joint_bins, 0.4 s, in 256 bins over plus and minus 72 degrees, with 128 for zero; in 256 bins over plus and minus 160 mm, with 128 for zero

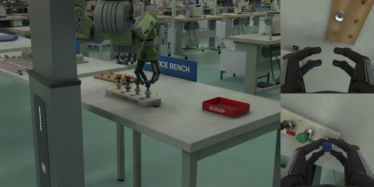R joints -46 -47 96 54 133 129 -125, 314 39 922, 0 -1 -100, 56 -83 0, 16, tips 19 -16 147, 18 16 146, -18 16 146, -18 -16 147. L joints 32 -30 84 53 52 -137 -135, 402 396 929, 0 0 -100, 91 42 0, 28, tips 18 22 130, 18 -22 131, -18 -21 130, -18 22 130. Torso joints 753. Base. Camera -567 -1415 1313, 49 84 -25, 86 -50 0

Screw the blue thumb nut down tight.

128 128 128 128 128 128 100 5 128 134 128 128 124 128 128 124 128 128 133 128 128 128 128 128 128 128 128 57 128 128 128 128 128 128 128 128 128 128 128 128 128 128 128 128
